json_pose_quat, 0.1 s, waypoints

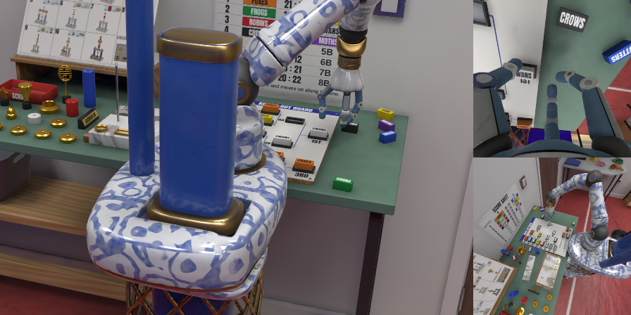R 494 -191 67, 1 0 -100, -33 -94 0, 45, tips 0 -60 147, 14 8 146, -14 8 147. Base. Camera -1262 -358 764, 88 23 -43, 27 -96 4
{"arm": {"position": [0.494, -0.191, 0.067], "rotation": [0.000, 0.986, -0.168, 0.005], "gripper": 0.045, "thumb": [0.000, -0.060, 0.147], "index": [0.014, 0.008, 0.146], "middle": [-0.014, 0.008, 0.147]}, "base": [0.000, 0.000, 0.000]}

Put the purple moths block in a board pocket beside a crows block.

{"arm": {"position": [0.517, -0.218, 0.066], "rotation": [0.004, 0.978, -0.208, 0.007], "gripper": 0.044, "index": [0.013, 0.008, 0.147], "middle": [-0.013, 0.008, 0.147]}, "base": [0.000, -0.001, 0.000]}
